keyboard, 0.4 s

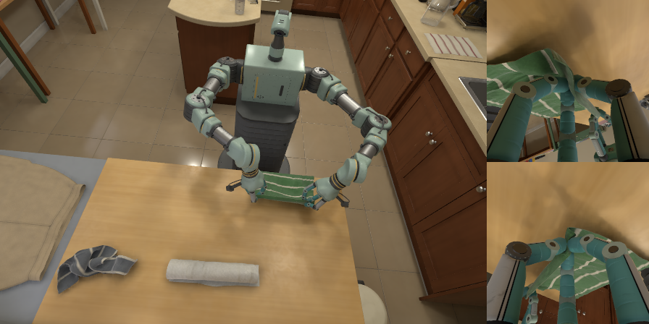R 116 923 487, 23 96 -13, 11 11 99, 2, tips 0 -9 143, 8 3 142, -9 4 143. L 321 925 470, -47 88 -8, -2 -10 -99, 0, tips 0 10 144, 4 -3 142, -6 -4 143. Base. Camera 1848, 6 82 58, 100 -7 0

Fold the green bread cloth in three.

R> a1 f9 s22 k1 e1 z10 L> a2 f7 s22 k1 q1 z16
